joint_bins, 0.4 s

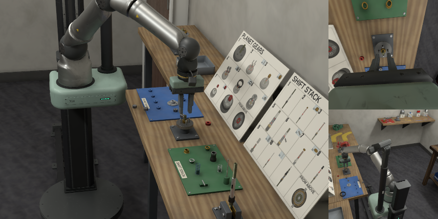R joints -26 41 15 74 -11 66 41, 548 353 88, 0 0 -100, 1 -100 0, 21. Torso joints 516. Base. Camera 2030 -78 865, -87 21 -45, 22 98 3

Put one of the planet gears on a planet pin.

115 106 129 177 130 100 149 71 128 128 128 128
